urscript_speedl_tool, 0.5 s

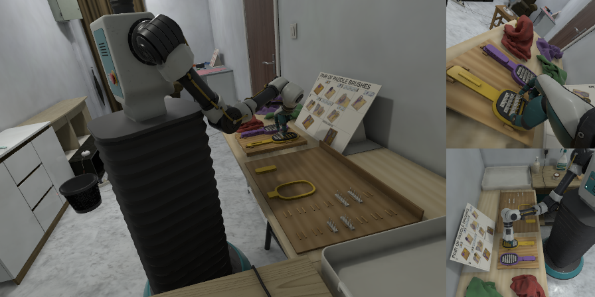R 212 458 1087, 1 100 0, -18 0 98, 32, tips 15 15 124, 16 79 126, 6 45 63, -10 43 56, -22 42 51. Base. Camera 525, -6 42 90, 99 14 0

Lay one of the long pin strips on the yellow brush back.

speedl(in_tool([-0.002, -0.001, 0.018, 0.00, 0.00, 0.00]), a=5)
rq_move(210)
set_thumb([0.000, 0.000, 0.000])
set_index([0.000, 0.000, 0.000])
set_middle([0.000, 0.000, 0.000])
set_ring([0.000, 0.000, 0.000])
set_little([0.000, 0.000, 0.000])
set_base([0.000, 0.000, 0.000])
